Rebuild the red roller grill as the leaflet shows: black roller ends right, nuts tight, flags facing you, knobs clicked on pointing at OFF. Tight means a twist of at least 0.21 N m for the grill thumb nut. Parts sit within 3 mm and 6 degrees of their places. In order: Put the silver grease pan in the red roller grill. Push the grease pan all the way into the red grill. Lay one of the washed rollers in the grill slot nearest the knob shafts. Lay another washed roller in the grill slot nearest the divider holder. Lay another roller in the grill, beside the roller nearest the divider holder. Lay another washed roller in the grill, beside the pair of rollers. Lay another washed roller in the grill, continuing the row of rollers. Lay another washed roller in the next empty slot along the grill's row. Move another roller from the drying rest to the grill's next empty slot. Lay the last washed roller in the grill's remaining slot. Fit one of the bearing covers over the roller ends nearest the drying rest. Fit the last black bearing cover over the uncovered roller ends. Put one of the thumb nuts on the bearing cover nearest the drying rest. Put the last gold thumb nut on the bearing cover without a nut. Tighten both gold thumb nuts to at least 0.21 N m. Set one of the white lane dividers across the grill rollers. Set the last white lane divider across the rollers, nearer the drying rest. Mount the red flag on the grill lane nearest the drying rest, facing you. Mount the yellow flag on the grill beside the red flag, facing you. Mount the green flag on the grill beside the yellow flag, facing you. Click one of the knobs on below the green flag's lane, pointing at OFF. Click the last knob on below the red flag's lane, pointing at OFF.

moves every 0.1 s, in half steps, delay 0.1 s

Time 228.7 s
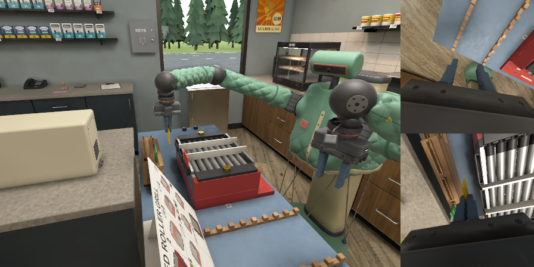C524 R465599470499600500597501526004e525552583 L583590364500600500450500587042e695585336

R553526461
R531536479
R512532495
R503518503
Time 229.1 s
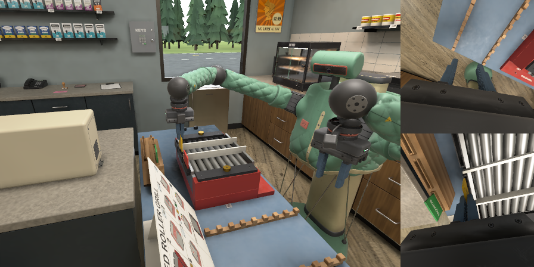C524 R477604460499600500597501526004e525553579 L583590365500600500450500587042e694585336

hold
R503496503
hold
hold
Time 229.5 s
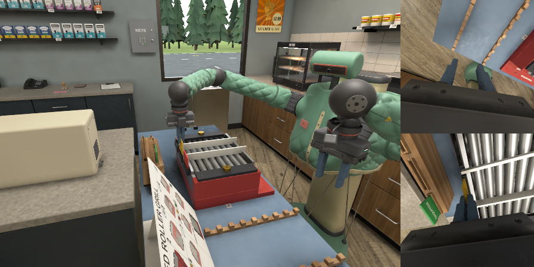C524 R478607460500600500597500526004e524554580 L583590365500600500450500587042e695585336

R500500503
R500504503500498500500
R502506504
R502506504
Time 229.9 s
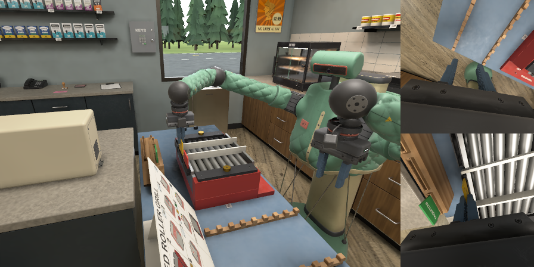C524 R478608460500600500596500527004e524555579 L583590365500600500450500587042e695585336

R502506504
R503506503
R502506501
R502506501
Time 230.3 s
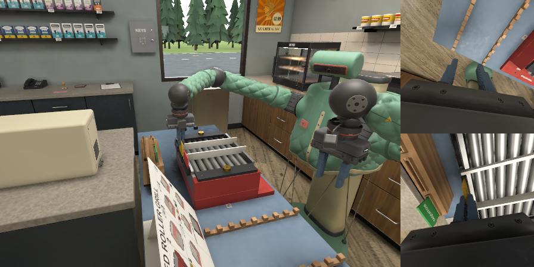C524 R478610460500600500596500527004e524556580 L583590365500600500450500587042e695585336

R503506503
R503504503
hold
R500498503498500499516
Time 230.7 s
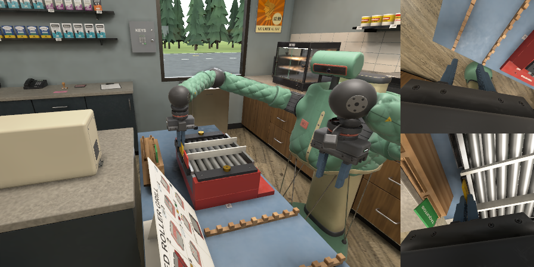C524 R478612460500600500596500527004e523557580 L583590365500600500450500587042e695585336

hold
hold
hold
hold
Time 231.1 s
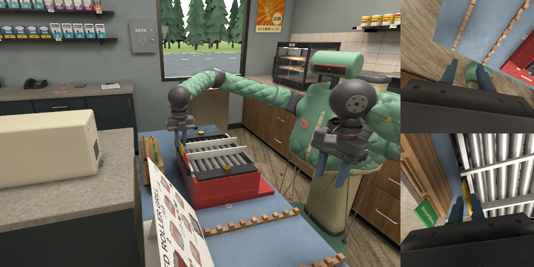C524 R478612460500600499596500527020e523557580 L583590365500600500450500587042e695585336

hold
R503478503
R500458500500500500510
R487446494
R468450482
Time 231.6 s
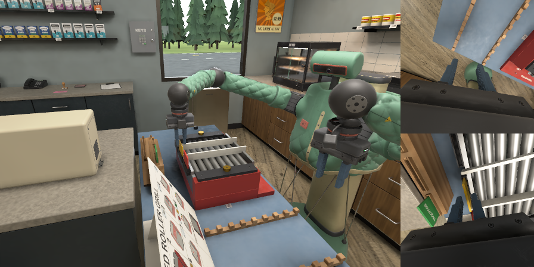C524 R478608460500600499596500527020e524555579 L583590365500600500450500587042e695585336

R438462467e510502413
R419480456502502501500
R415496452
R425510458
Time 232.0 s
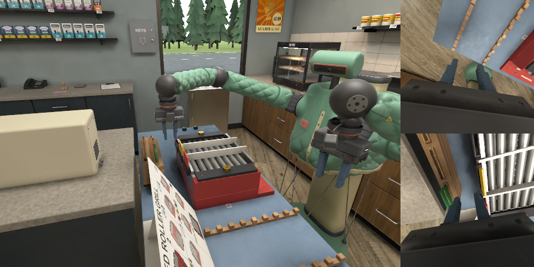C524 R465600453501600500596500526030e526554565 L583590365500600500450500587042e695584336

R453520475
R477524490
R492514501
R500502503
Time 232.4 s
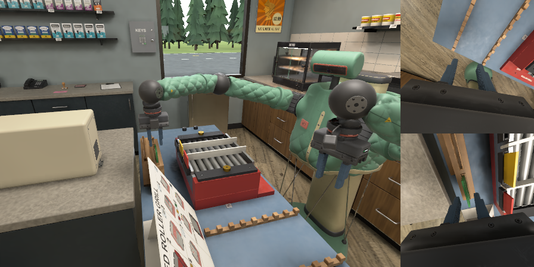C524 R454604446501600500597499526030e527560550 L582590364500600500450500587042e695584336

hold
hold
hold
hold
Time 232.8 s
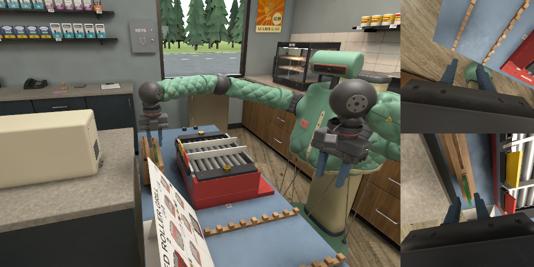C524 R453605446500600500597500526030e527560550 L583590365500600500450500587042e695584336

R502500504500500500490
R500504506
R500506506
R502508504
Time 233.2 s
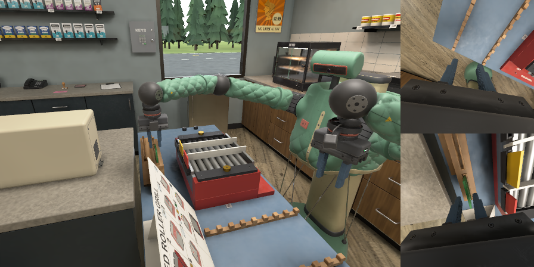C524 R453606446500600500597500526020e527561550 L583590365500600500450500587042e695584336

R503508503
R502508504
R502508504
R503508503
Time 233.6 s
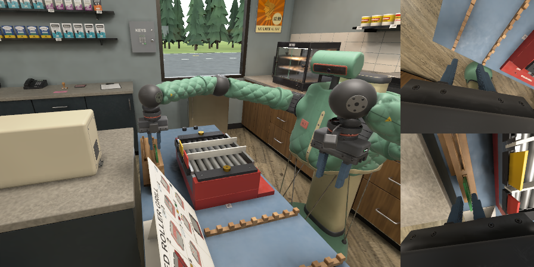C524 R452608446500600500597500526020e527562550 L583590365500600500450500587042e695584336

R503508503
R502506504
R502504504
hold
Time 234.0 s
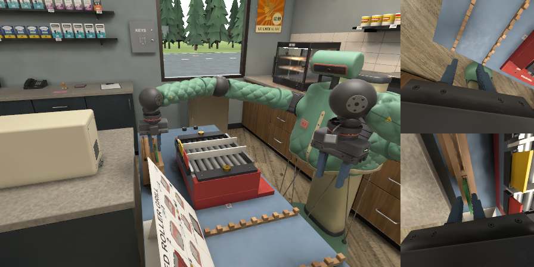C524 R452611446500600500597500526020e526563551 L583590365500600500450500587042e695584336

R503498503
R503496503500500500480
hold
hold
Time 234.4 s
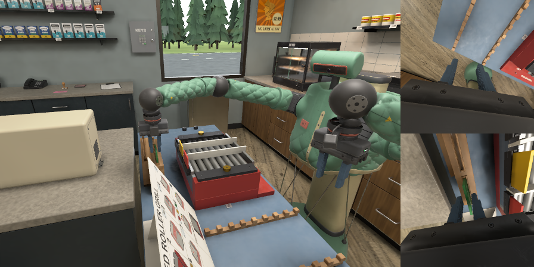C524 R453611446500600500597500526014e526563551 L583590365500600500450500587042e695584336

hold
hold
R500498503499500502500
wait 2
R502478504
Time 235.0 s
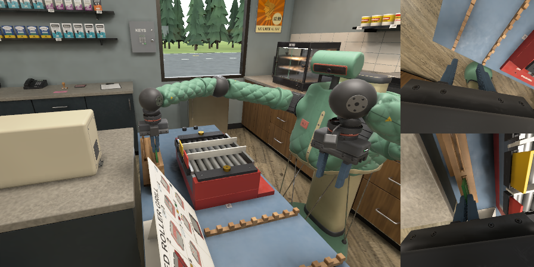C524 R453611446500600500596500527004e526563551 L583590365500600500450500587042e695584336

R503460508
R513460525
R523472547
R533472574
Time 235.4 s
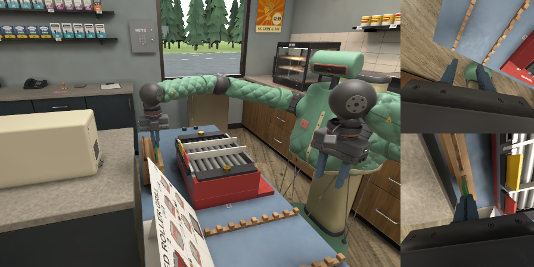C524 R453606447500600500596500526004e526560554 L583590364500600500450500587042e695584336

R545466598
R554470611e492478615
R558480617e498482618
R551500600
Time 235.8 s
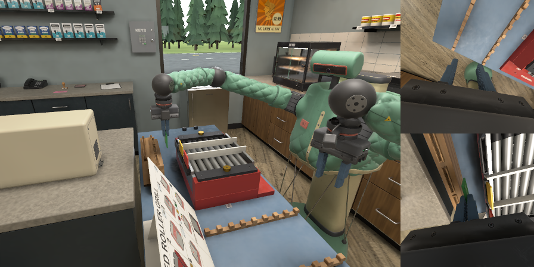C524 R463600467499600500596501526004e524553580 L583590365500600500450500587042e695584336

R539520577
R523534544
R508538521
R503524505
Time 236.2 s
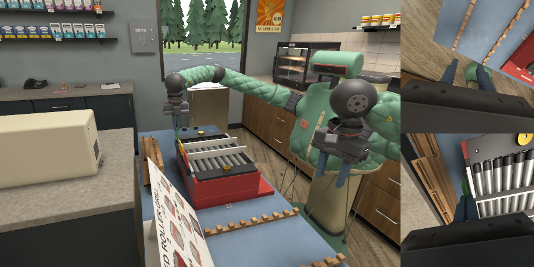C524 R471602483499600500596501526004e525553600 L583590365500600500450500586042e695585336

hold
R503496503
hold
R500498503
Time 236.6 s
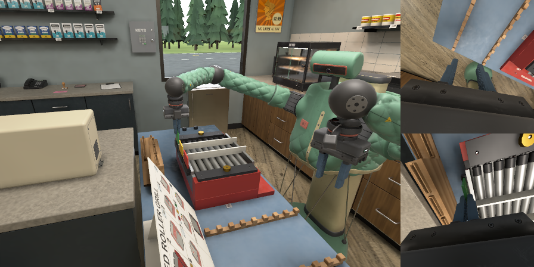C524 R471607484500600500596500526004e524555601 L583590364500600500450500587042e695585336

R499502502
R500506500
R502506501
R503506503
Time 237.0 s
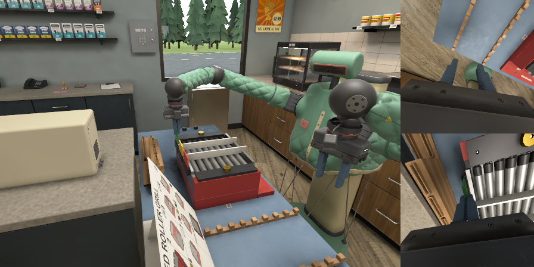C524 R471608484500600500596500526004e524555600 L583590365500600500450500587042e695585336

R502506504
R502506504
R503506503
R502508501
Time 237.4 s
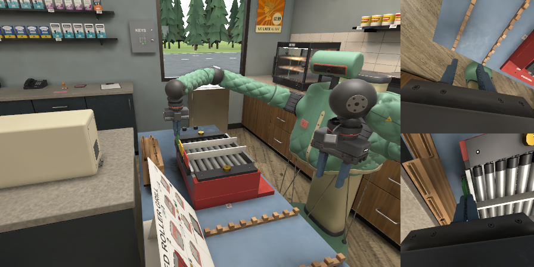C524 R471610484500600500596500526004e524556600 L583590365500600500450500587042e695585336

R502508501
R503506503
hold
R502498504500500500516
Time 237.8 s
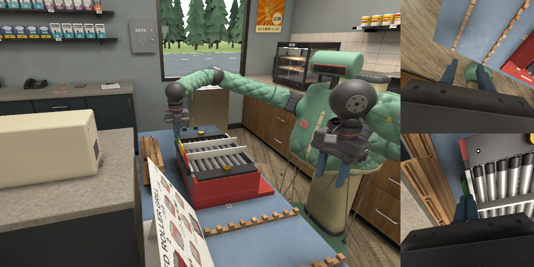C524 R471612484500600500596500526004e523557601 L583590365500600500450500587042e695585336

hold
hold
R502496501
hold
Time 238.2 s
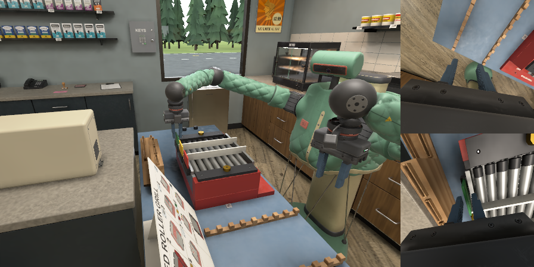C524 R471612484500600500596500526020e523558601 L583590365500600500450500587042e695585336

hold
hold
R502476504
R502456507500500500524
R501452520498504499500
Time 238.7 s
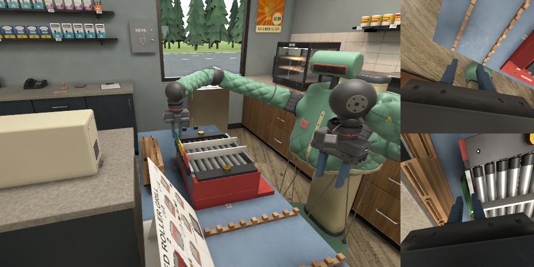C524 R471611484500600500596500526020e524557600 L583590365500600500450500587042e695585336

R501464538498512499500e505488515
R502480565499522502500e509490542
R502494589499530502500e509502563
R500512609498536499500e511514581
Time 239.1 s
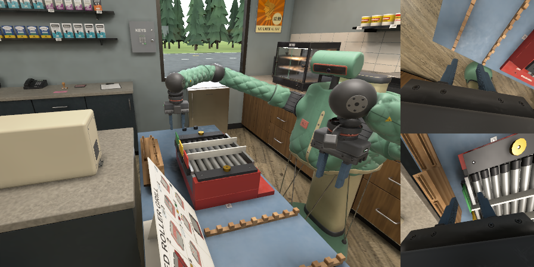C524 R471603492500600500598501517044e526553608 L583590365500600500450500587042e695584336

R500522619498540499500e518516592
R500530625497542500500e522518596
R501532623497542500500
R501534620498540499500
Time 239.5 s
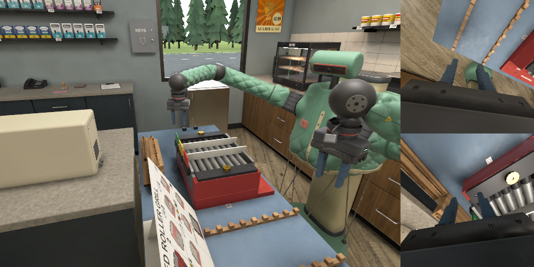C524 R471608517499600498599501488044e531555631 L583590365500600500450500587042e695585336

R501538618498540499500
R501540620497540500500e533530584
R501542620499540502500e537528580
R500542622500540500500e539530577
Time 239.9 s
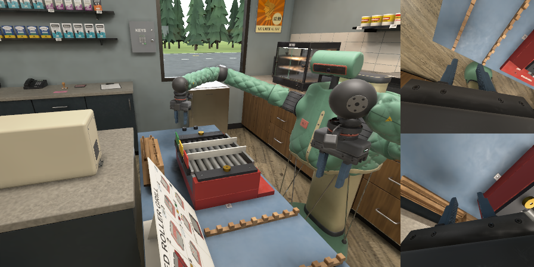C524 R471617543498600497591500458044e540561653 L583590365500600500450500587042e695584336

R500542622500540500500e540532572
R500542619499540502500e541532568
R499544616499540502500
R500546619499540502500
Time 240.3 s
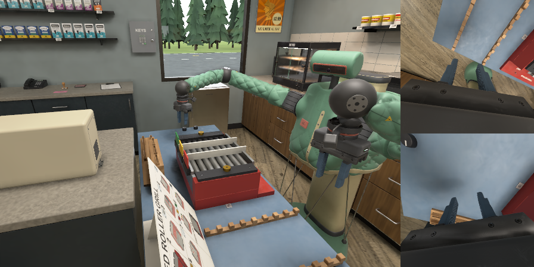C524 R471627569497600497574500433044e551567671 L583590365500600500450500587042e695585336

R501546620499540502500
R501548615499538502500e548534555
R500550609500536500500e543528545
R500546598500532500500e537528537
